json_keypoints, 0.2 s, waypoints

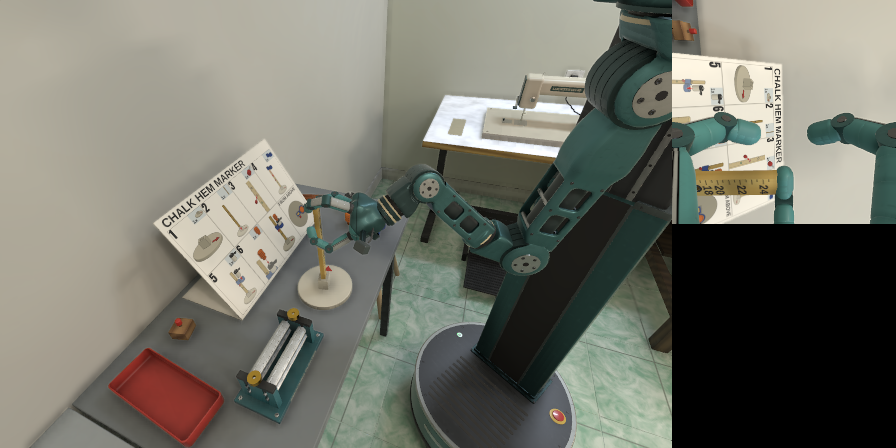R 462 -339 1053, 72 -69 1, -36 -36 86, 47, tips 0 -32 136, 28 16 136, -28 16 137. Base. Camera 716 137 1462, -44 -64 -63, -80 60 -5
{"arm": {"points": [375.6, -256.2, 1052.6, 474.0, -327.2, 1024.6, 450.0, -351.6, 1082.2], "thumb": [0.0, -31.7, 136.5], "index": [27.5, 15.9, 136.4], "middle": [-27.7, 16.0, 136.6]}, "base": [0.0, 0.0, 0.000]}

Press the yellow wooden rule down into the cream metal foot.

{"arm": {"points": [376.5, -256.5, 1038.1, 475.1, -327.1, 1009.5, 450.9, -352.1, 1067.0], "index": [27.7, 15.7, 136.4], "middle": [-28.2, 15.7, 135.8]}, "base": [0.1, 0.0, 0.000]}
